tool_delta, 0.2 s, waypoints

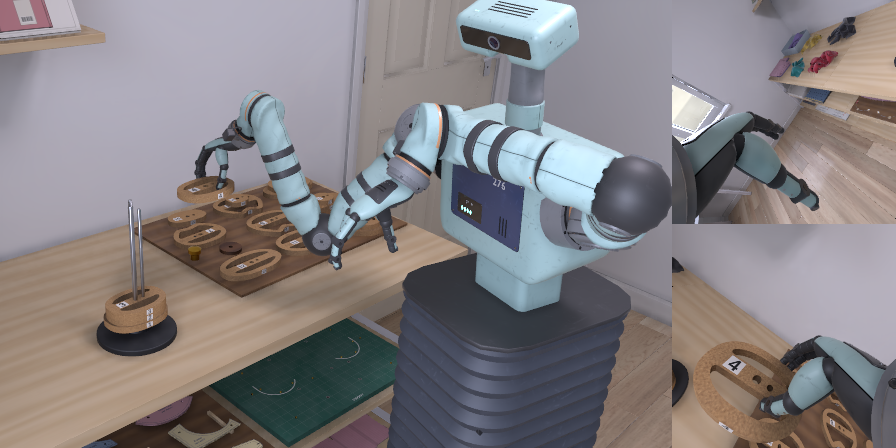R -230 641 1548, -18 97 -19, -73 0 68, 47, tips 12 9 105, 17 70 106, 3 68 106. L 74 512 1000, 0 100 0, 86 0 51, 81, tips 13 10 103, 18 -89 104, 3 -90 105. Base. Camera 1668, 3 42 90, 100 -6 0

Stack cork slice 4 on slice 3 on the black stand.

R545494472500500500485t501521497i500487499m500493499 L500500500500500500500 B500500500
